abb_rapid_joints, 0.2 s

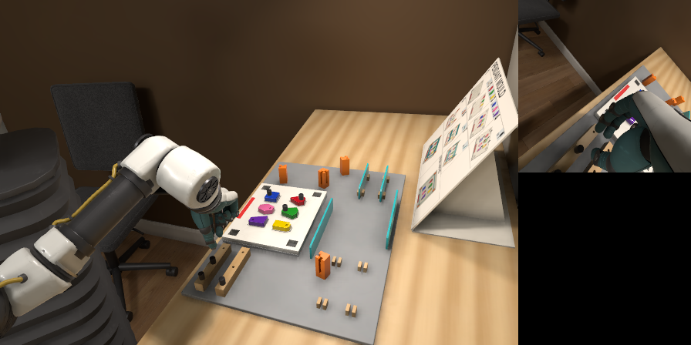R joints -4 37 122 63 -82 -37, 369 -257 86, 0 0 -100, 50 86 0, 19, tips 14 30 124, 24 64 125, 7 64 125, -10 40 66, -21 39 59. Torso joints 440. Base. Camera 222 -856 559, 35 80 -49, 89 -45 -10
MoveAbsJ [-3.8,37.1,121.7,62.9,-81.8,-37.4], vmax, fine, tool0;
g_MoveTo 19.1;
Set_thumb [14.5,29.8,124.4];
Set_index [23.7,63.8,125.3];
Set_middle [6.7,64.0,125.4];
Set_ring [-9.8,40.2,66.0];
Set_little [-21.2,39.0,59.3];
Set_torso [439.8];
Set_base [0.0,0.0,0.0];

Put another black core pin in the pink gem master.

MoveAbsJ [-7.3,37.7,121.0,62.9,-78.4,-39.4], vmax, fine, tool0;
g_MoveTo 19.5;
Set_thumb [14.6,29.8,124.4];
Set_index [23.7,63.9,125.0];
Set_ring [-9.9,40.2,65.4];
Set_little [-21.0,39.0,59.3];
Set_base [-0.1,0.0,0.0];
